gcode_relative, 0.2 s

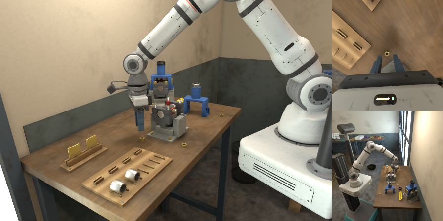R 427 416 63, 0 0 -100, 96 -28 0, 33. Base. Camera -253 770 407, 77 -53 -36, -57 -82 -2

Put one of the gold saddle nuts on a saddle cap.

G91 G1 X-3.2 Y-2.6 Z-18.3
